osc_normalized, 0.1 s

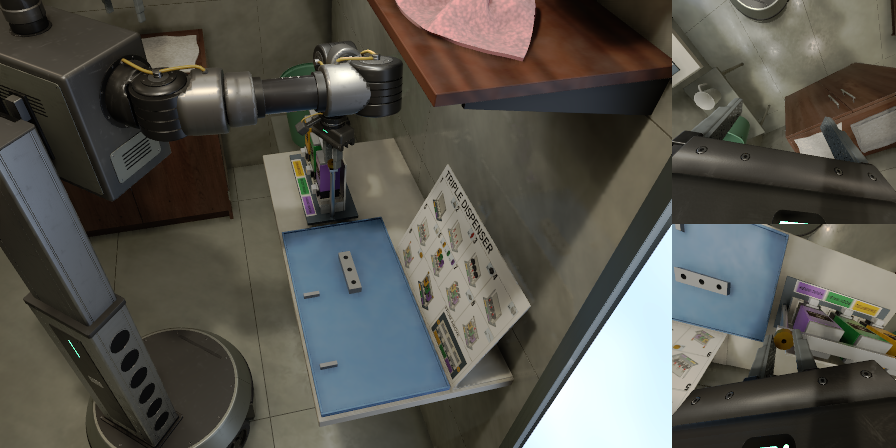R 464 -381 1055, 0 -1 -100, 34 94 -1, 25. L 540 330 1261, 0 0 -100, 0 100 0, 110. Camera -493 -888 1941, 62 32 -72, 47 -88 1

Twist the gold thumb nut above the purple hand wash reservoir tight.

[0.000, 0.000, 0.000, 0.000, 0.000, 0.000, 0.35, 0.000, 0.000, 0.000, 0.000, 0.000, 0.000, -1.00]
